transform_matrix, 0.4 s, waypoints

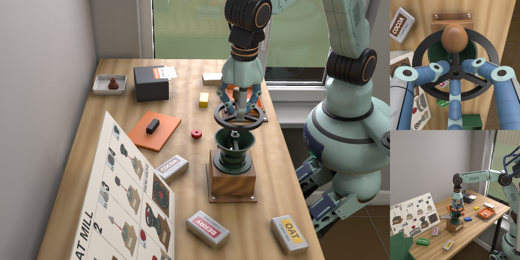R 424 265 228, -1 -1 -100, -74 67 0, 21, tips 0 -17 146, 17 9 146, -17 10 146. Base. Camera 725 1061 792, -19 -78 -59, -98 22 3
matrix: -0.674 -0.739 -0.013 0.424 -0.739 0.674 -0.008 0.265 0.015 0.004 -1.000 0.228; gripper: 0.021; thumb: 0.000 -0.017 0.146; index: 0.017 0.009 0.146; middle: -0.017 0.010 0.146
base: 0.000 0.000 0.000

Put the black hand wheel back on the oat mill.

matrix: -0.655 -0.756 -0.004 0.430 -0.756 0.655 -0.003 0.269 0.005 0.001 -1.000 0.214; gripper: 0.007; thumb: 0.000 -0.006 0.141; index: 0.001 0.000 0.137; middle: -0.002 0.002 0.139
